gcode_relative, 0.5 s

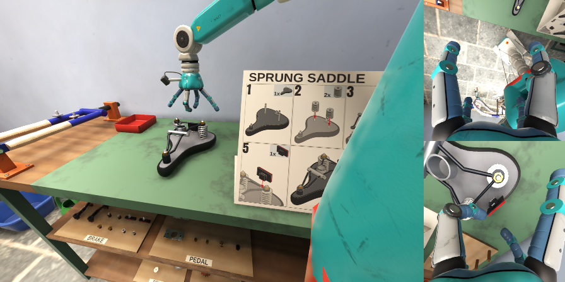R 537 -414 126, 0 1 -100, 44 -90 0, 35, tips 0 -24 112, 94 0 110, 0 24 112, -93 0 111. L 420 -8 525, 0 0 -100, 0 -100 0, 126, tips 0 73 123, 73 0 123, 0 -73 123, -73 0 123. Base. Head -49 29. Camera 136 -68 277, 58 -66 -48, -75 -66 0

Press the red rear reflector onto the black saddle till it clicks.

T1 G91 G1 X-21.2 Y41.2 Z51.5 A0.0 B0.0 C0.0 S65.7
T1 M100 (thumb) 0.0 -7.3 6.5
T1 M100 (index) 0.9 0.0 -0.3
T1 M100 (middle) 0.0 5.2 6.0
T1 M100 (ring) -1.5 0.0 -1.1
